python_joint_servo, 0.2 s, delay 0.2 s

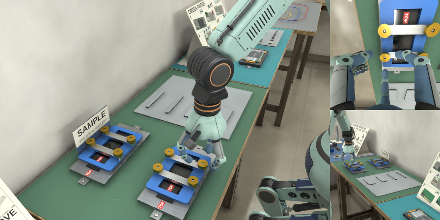R joints -46 17 110 -12 46 85, 297 322 68, 0 0 -100, 86 -51 0, 57, tips 0 -38 146, 31 17 146, -31 18 147. Torso joints 146. Base. Camera 137 805 554, 40 -73 -56, -88 -47 -2
arm.servo_j([-0.811, 0.295, 1.915, -0.203, 0.807, 1.481])
arm.gripper.move(0.057)
arm.move_thumb(0.000, -0.038, 0.146)
arm.move_index(0.031, 0.017, 0.146)
arm.move_middle(-0.031, 0.018, 0.147)
torso.move(0.146)
base.move(0.000, 0.000, 0.000)

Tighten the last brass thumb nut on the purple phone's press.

arm.servo_j([-0.799, 0.173, 1.984, -0.216, 0.794, 1.060])
arm.gripper.move(0.142)
arm.move_thumb(0.000, -0.081, 0.148)
arm.move_index(0.071, 0.041, 0.146)
arm.move_middle(-0.071, 0.041, 0.147)
